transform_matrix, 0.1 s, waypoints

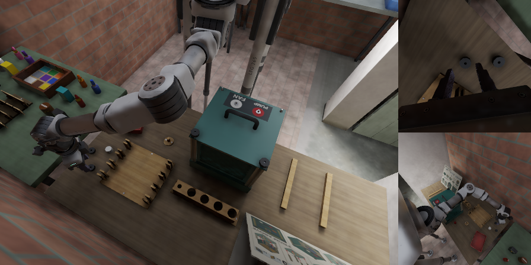R 750 -261 58, 0 0 -100, -61 -79 0, 44. Base. Camera 842 236 748, -50 -22 -84, -44 90 3
matrix: 0.791 -0.612 -0.002 0.750 -0.612 -0.791 0.002 -0.261 -0.003 0.000 -1.000 0.058; gripper: 0.044
base: 0.000 0.000 0.000

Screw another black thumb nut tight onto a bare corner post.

matrix: 0.790 -0.613 0.000 0.750 -0.613 -0.790 0.001 -0.262 -0.001 -0.001 -1.000 0.052
base: -0.001 0.000 0.000
